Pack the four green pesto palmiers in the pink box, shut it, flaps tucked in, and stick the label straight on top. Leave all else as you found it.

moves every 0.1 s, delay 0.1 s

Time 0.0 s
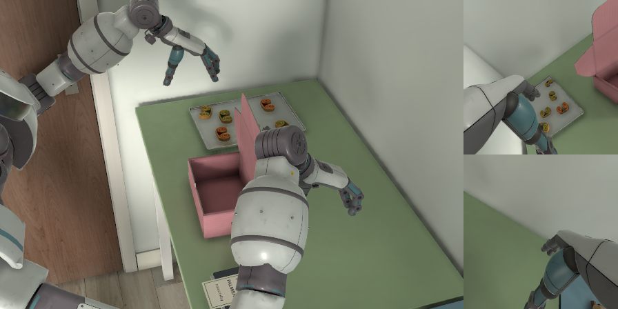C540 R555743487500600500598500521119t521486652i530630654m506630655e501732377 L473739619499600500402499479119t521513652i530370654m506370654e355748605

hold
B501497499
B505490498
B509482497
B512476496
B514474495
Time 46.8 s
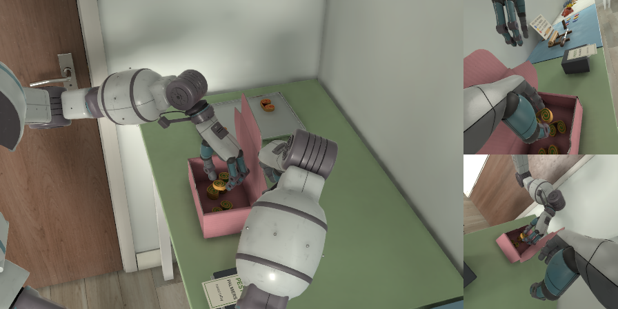C540 R533723486525594523449492586059t522518653i530597655m506597655e494727365 L497759530501600500416500555034t522471653i530416655m506418655e376740582

R490501504499482497500
R490500505499482497500
R489500505499483497500
R490500504499485497500 L500500501
R493501503499488498500
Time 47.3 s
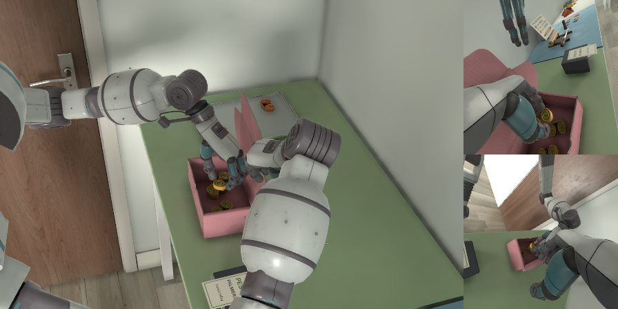C540 R528723488522593529425497567059t522518653i530597655m506597655e496724370 L497759530501600500416500555034t522471653i530416655m506418655e375740581

R496500502499493499500
hold
hold
hold
L500513500
L500526500
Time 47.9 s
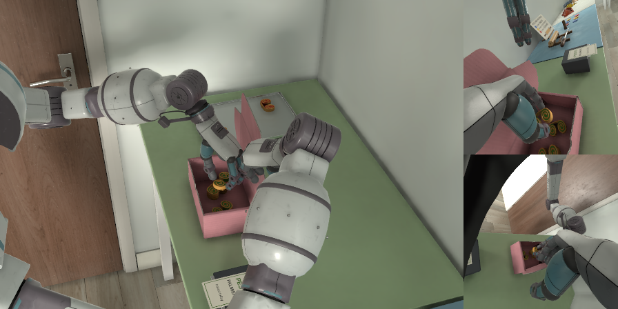C540 R525723489521593531418499557059t522518653i530597655m506597655e497723372 L497759530501600500416501555034t522471653i530416655m506418655e375740582

L500531500e492512491
L501529500
L500529500
L500525500
L500520500
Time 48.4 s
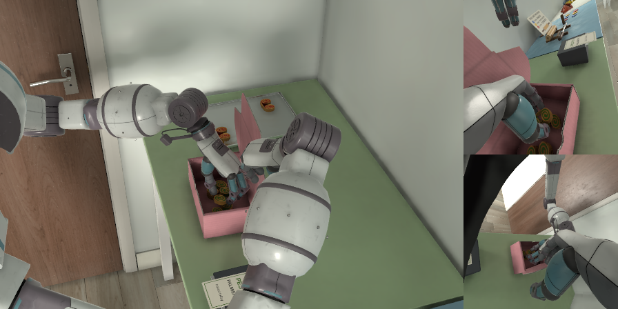C540 R525723489521593531418499558059t522518653i530597655m506597655e497723372 L497773530500600500416500555034t522471653i530416655m506418655e371745578

L500514500t500496500i500503500
L500507500t500499500i500501500m500501500
Lt500501500i500499500m500499500
hold
Li500499500m500499500
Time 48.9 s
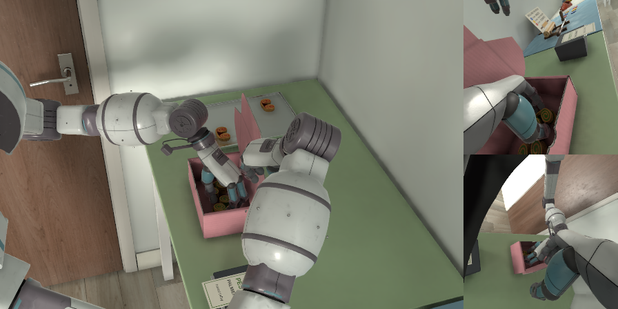C540 R525723489521593531418499558059t522518653i530597655m506597655e497723372 L497781530501600500416501555036t522473653i530415655m506418655e370747576

Lt500501500i500499500m500498500
Lt500503500i500497500m500497500
Lt500507500i500493500m500492500
Lt500505500m500491500
Lt500502500
